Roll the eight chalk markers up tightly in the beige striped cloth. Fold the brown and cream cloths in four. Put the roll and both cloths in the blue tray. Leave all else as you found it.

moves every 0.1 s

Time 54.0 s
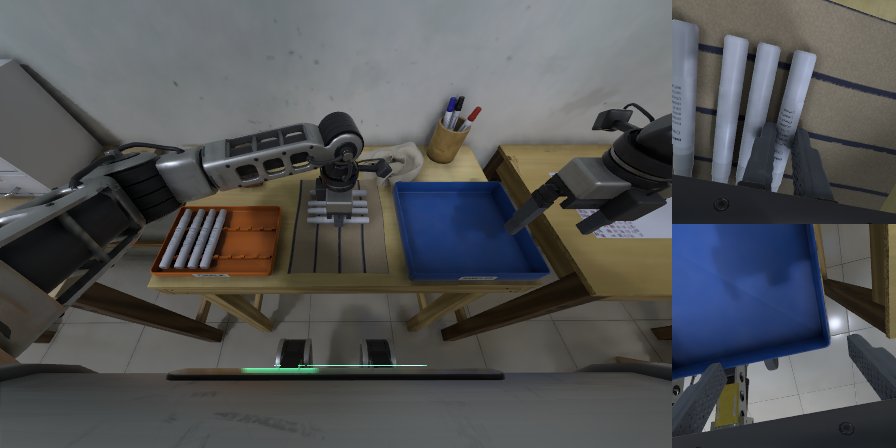C556 R586578300500600500600500500110e627510242 L501608325500600500499500400016e433555303 E500556

hold
L500500501
L500500501
hold
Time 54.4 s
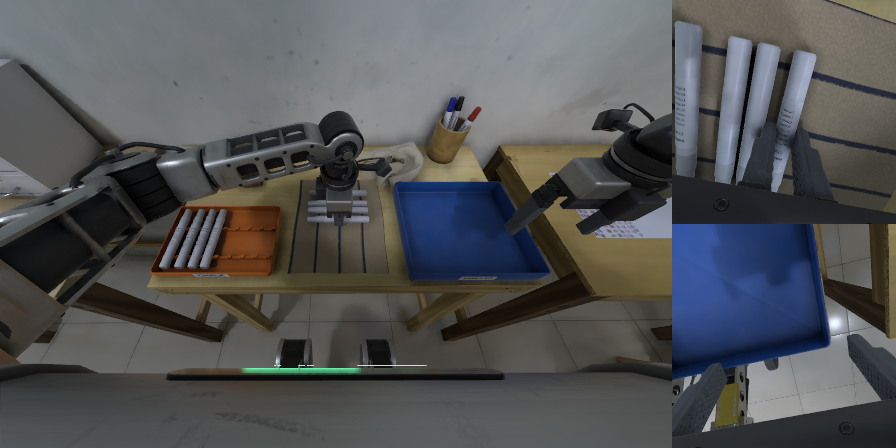C556 R586578300500600500600500500110e627510242 L501608326500600500499500400016e433555303 E500556

hold
hold
L500500499
hold
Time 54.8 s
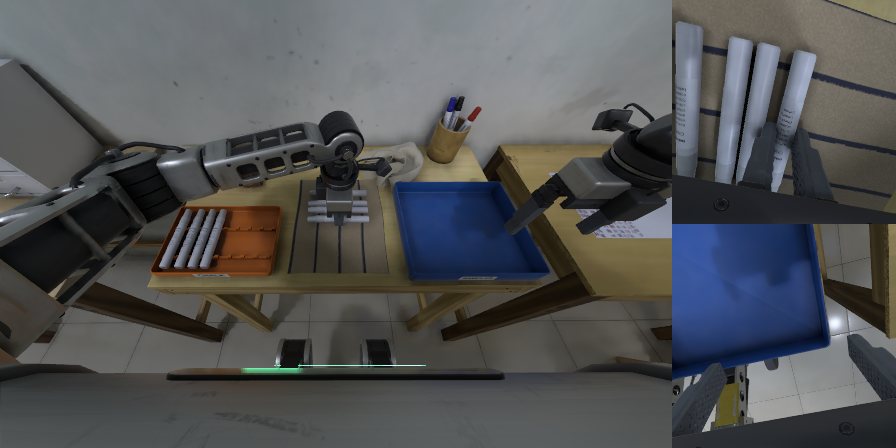C556 R586578300500600500600500500110e627510242 L501608326500600500499500400016e433555303 E500556

L500501498
hold
hold
hold
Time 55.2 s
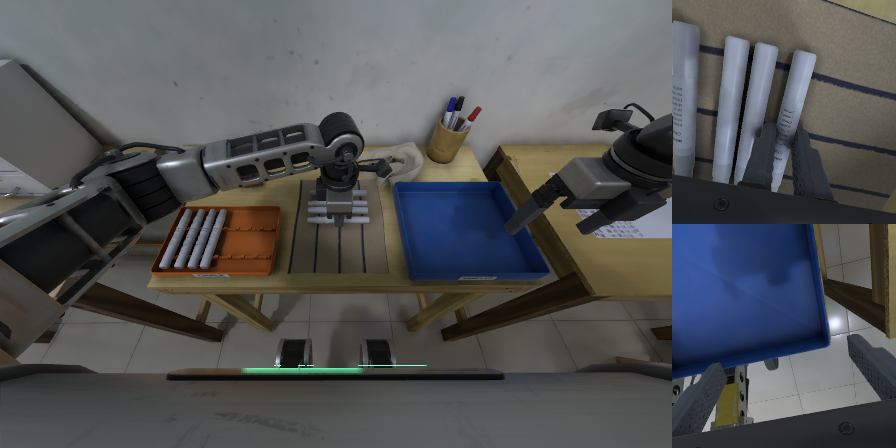C556 R586578300500600500600500500110e627510242 L501608326500600500499500400016e433555303 E500556

hold
L500500500500500500515
L500500500500500500505
L500500500500500500496
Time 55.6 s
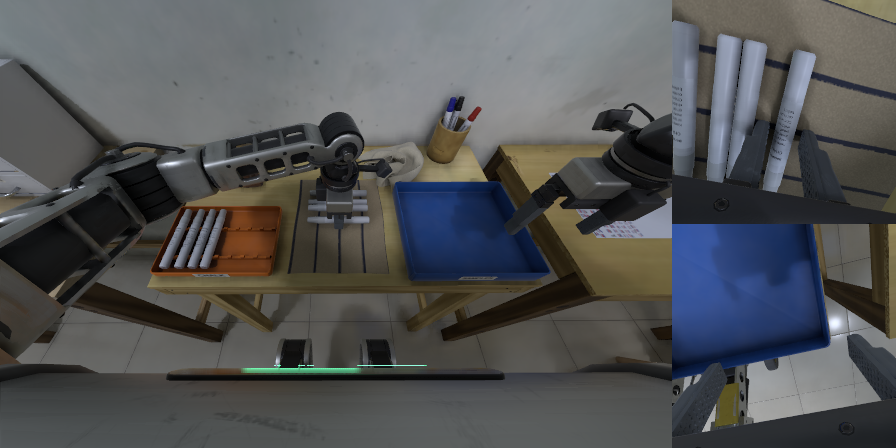C556 R586578300500600500600500500110e627510242 L501608325500600500499500400021e433555303 E500556

hold
L500500500500500500496
hold
L500500500500500500495
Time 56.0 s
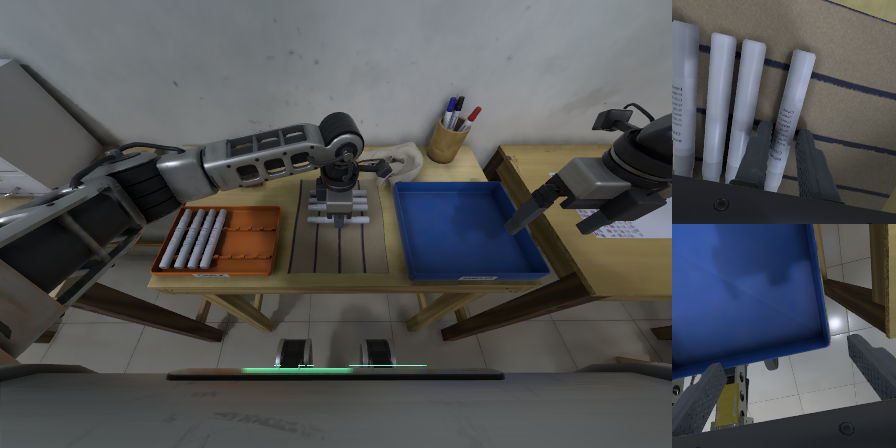C556 R586578300500600500600500500110e627510242 L501608325500600500499500400023e433555303 E500556

hold
hold
hold
hold
L500492500
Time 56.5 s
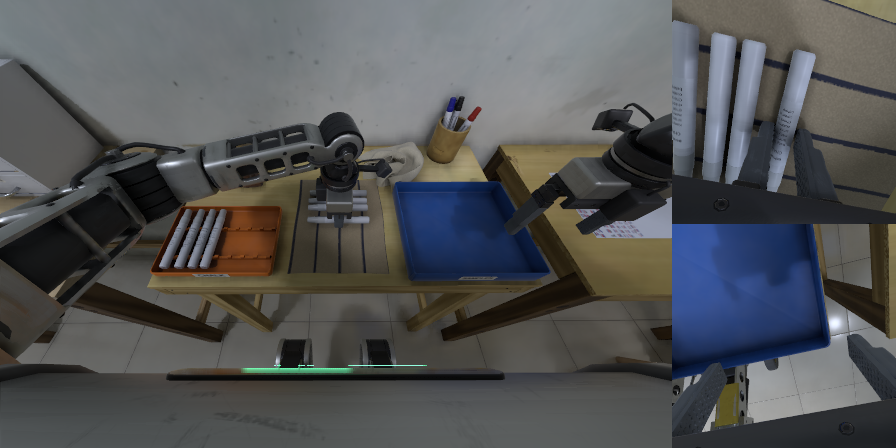C556 R586578300500600500600500500110e627510242 L501608325500600500499500400020e433556303 E500556

L500486500
L500489500
hold
hold
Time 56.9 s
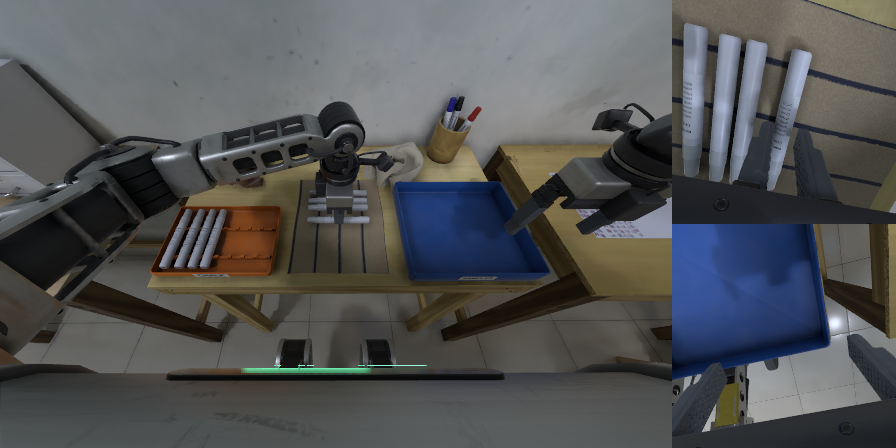C556 R586578300500600500600500500110e627510242 L501604325500600500499500400020e433554303 E500556

L500500507500500500540
L500499514500500500540
L500499517500500500540
L500499517500500500540
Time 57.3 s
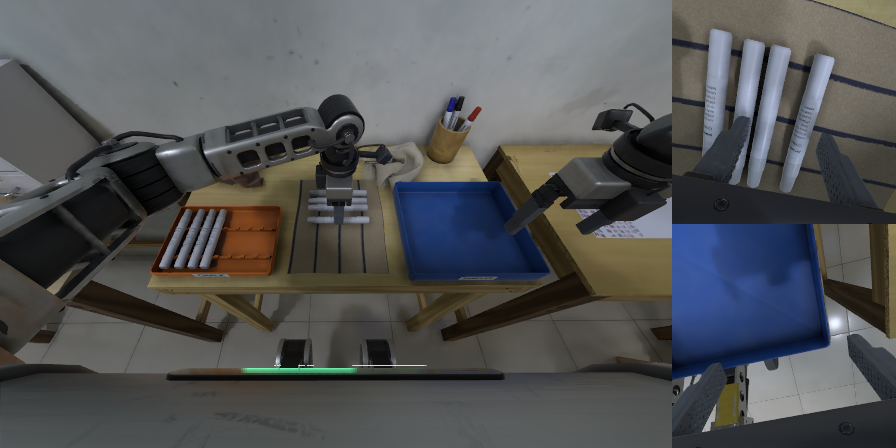C556 R586578300500600500600500500110e627510242 L501604331500600500499500400076e434553304 E500556

L501499517500500500540
L501499515500500500519
L500500509
hold
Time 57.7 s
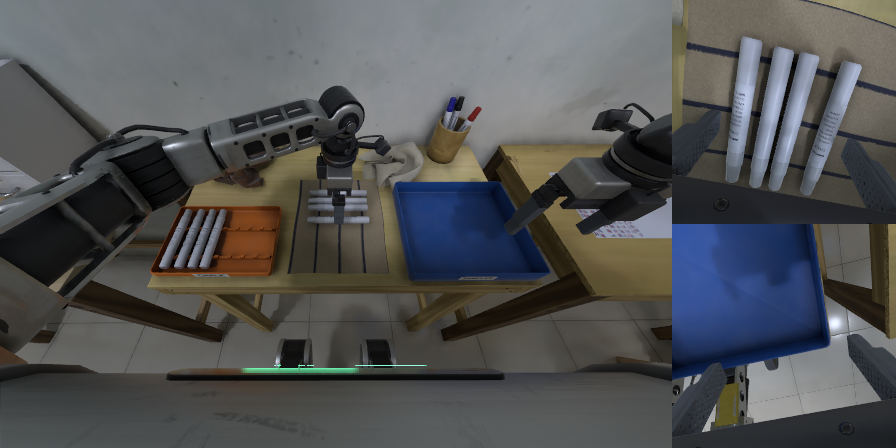C556 R586578300500600500600500500110e627510242 L501603336500600499499499400110e436551305 E500556

hold
hold
L500504500
L500509500
L500512500
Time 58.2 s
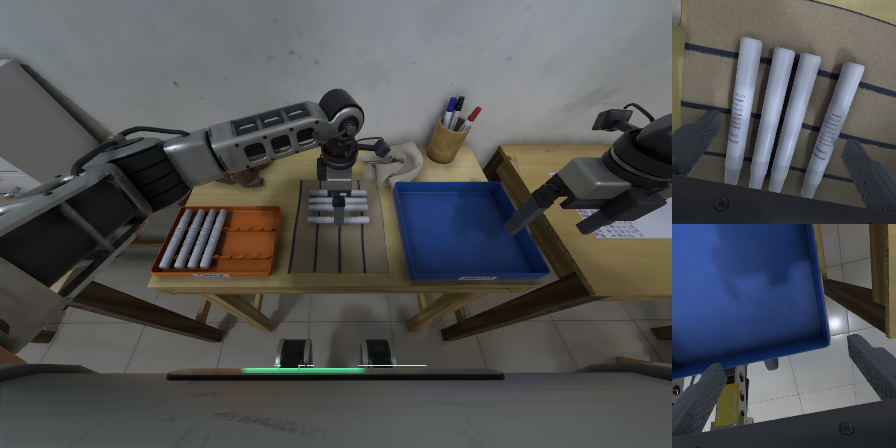C556 R586578300500600500600500500110e627510242 L501605336500600500499500400110e436552305 E500556

L500511500
L500506500
hold
L500500500
hold
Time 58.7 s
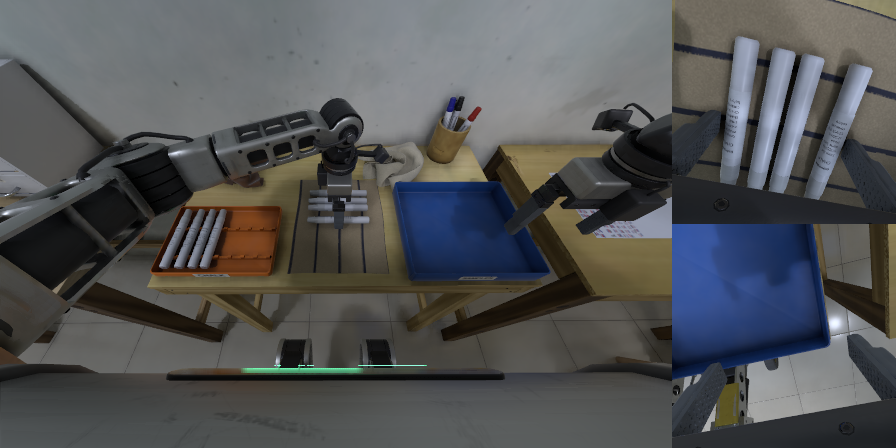C556 R586578300500600500600500500110e627510242 L501608336500600500499500400110e437553304 E500556

L500500500500500500497
hold
L500500500500500500497
hold
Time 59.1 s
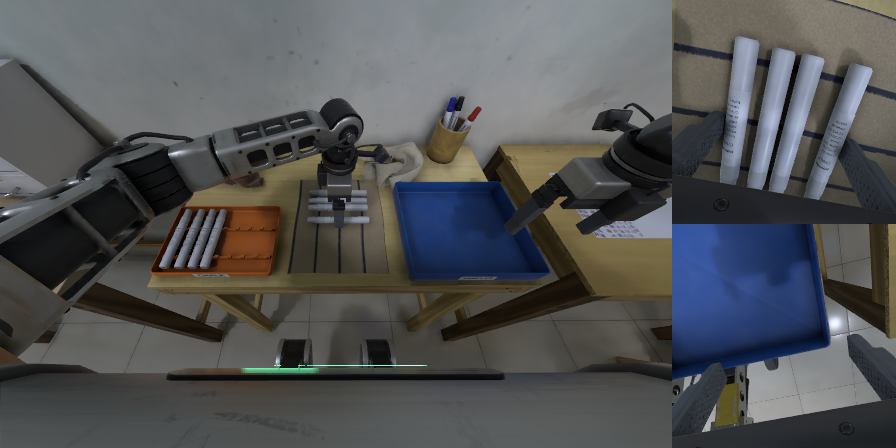C556 R586578300500600500600500500110e627510242 L501608336500600500499500400104e437553304 E500556

L500500500501500500497
hold
L500500500500500500497
hold
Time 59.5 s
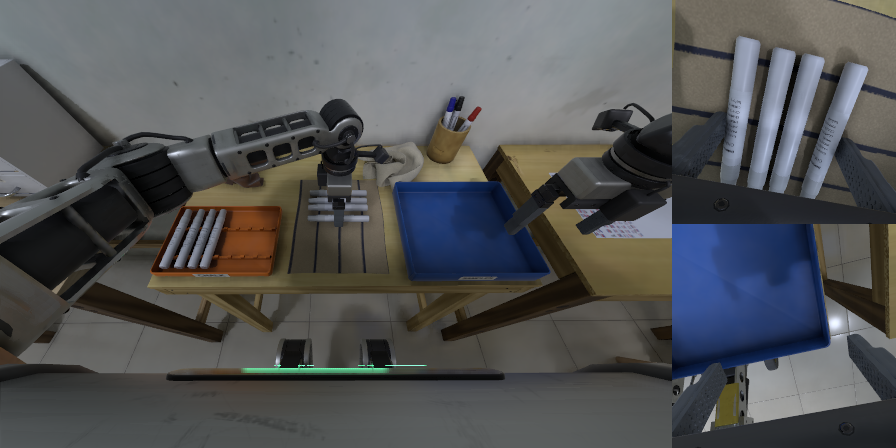C556 R586578300500600500600500500110e627510242 L501608336500600500499500400098e436553304 E500556

L500500500500500500497
hold
L500500500500500500497
hold
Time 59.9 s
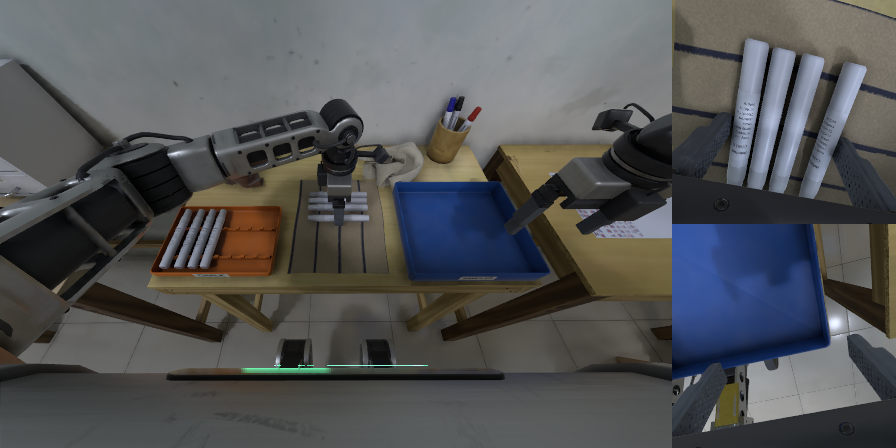C556 R586578300500600500600500500110e627510242 L501608336500600500499500400092e436553304 E500556

L500500500500500500497
hold
L500500500500500500497
hold
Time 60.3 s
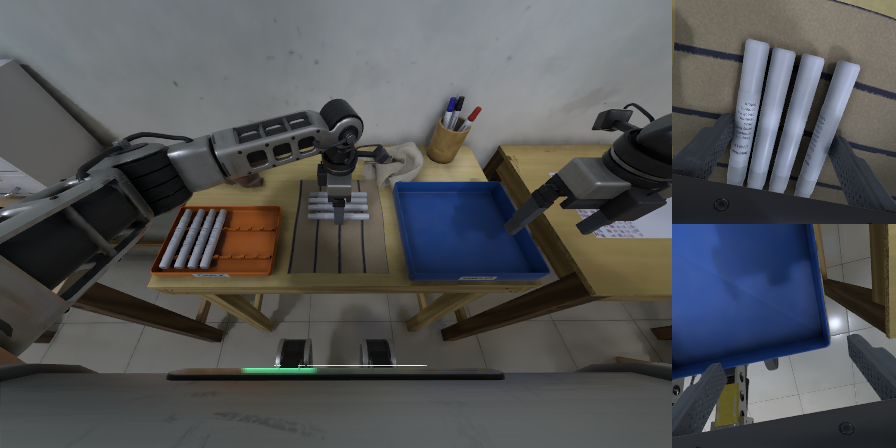C556 R586578300500600500600500500110e627510242 L501608336500600500499500400086e436553304 E500556

L500500500500500500497
hold
L500500500500500500497
hold
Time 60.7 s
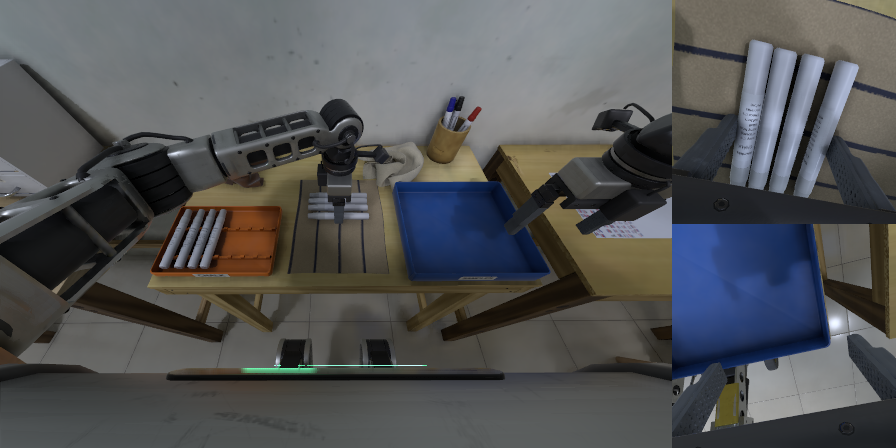C556 R586578300500600500600500500110e627510242 L501608336500600500499500400080e436553304 E500556

L500500500500500500497
hold
L500500500500500500497
hold
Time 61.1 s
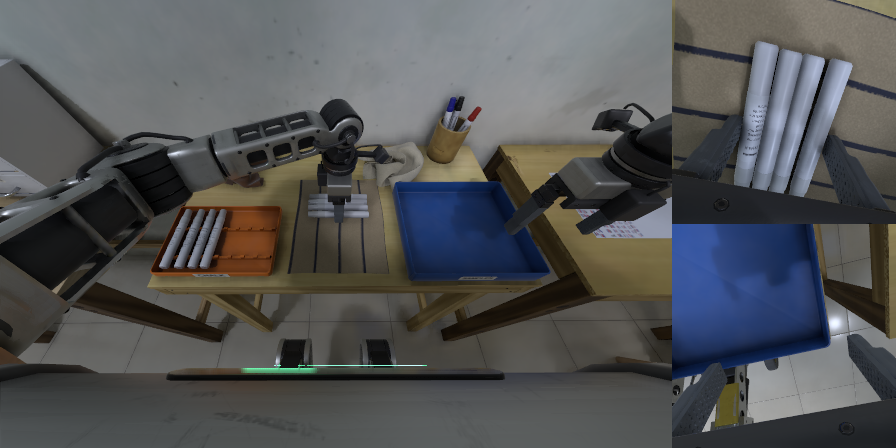C556 R586578300500600500600500500110e627510242 L501608336500600500499500400074e436553304 E500556

L500500500500500500497
hold
L500500500500500500497
hold
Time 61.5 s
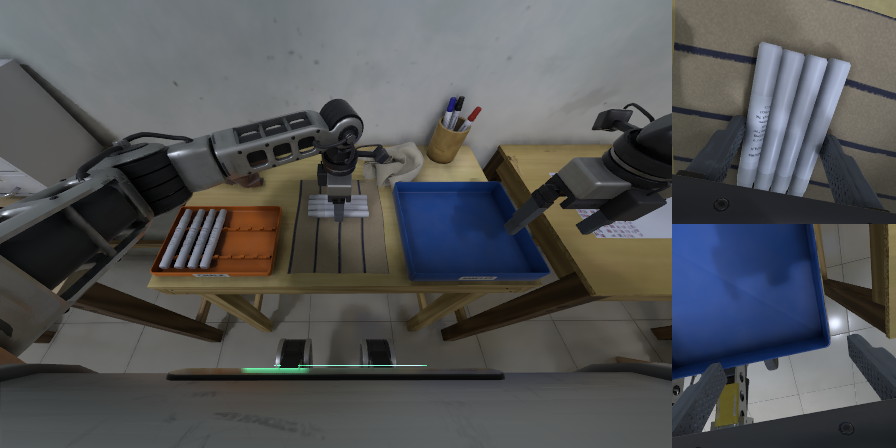C556 R586578300500600500600500500110e627510242 L501608336500600500499500400068e436553304 E500556

hold
hold
hold
hold
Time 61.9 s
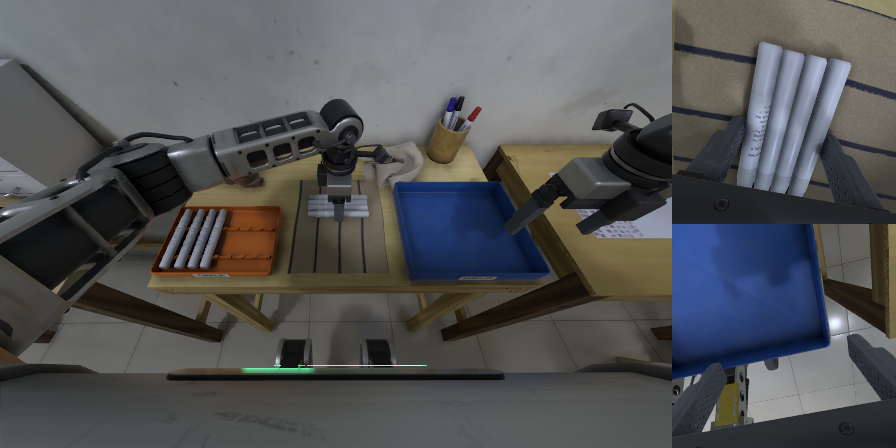C556 R586578300500600500600500500110e627510242 L501608336500600500499500400068e436553304 E500556

hold
hold
hold
hold
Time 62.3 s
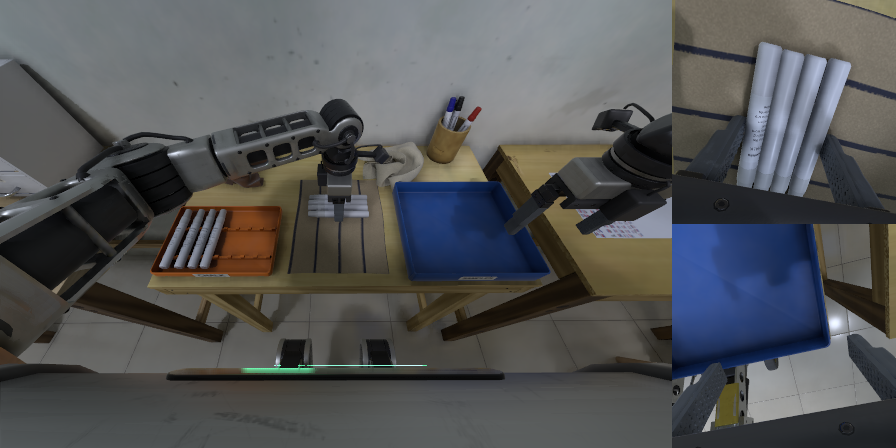C556 R586578300500600500600500500110e627510242 L501608336500600500499500400068e436553304 E500556

L500500500500500500505
hold
hold
hold
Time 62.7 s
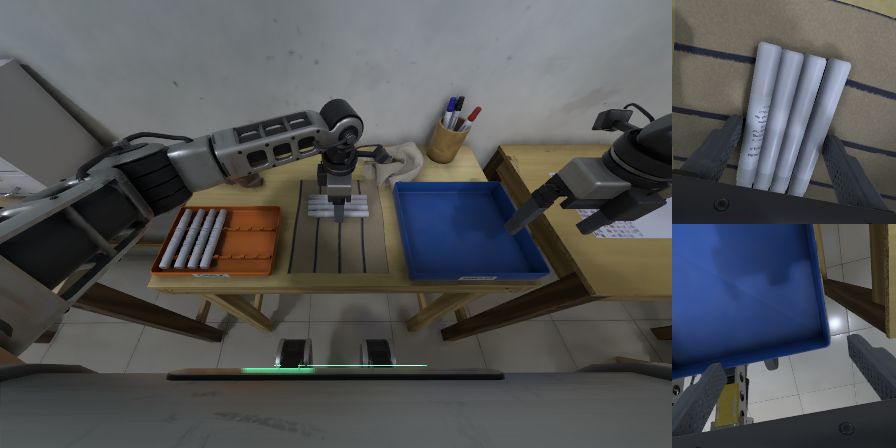C556 R586578300500600500600500500110e627510242 L501608336500600500499500400073e436553304 E500556

L500498500
L500494500
L500489500
L500483500
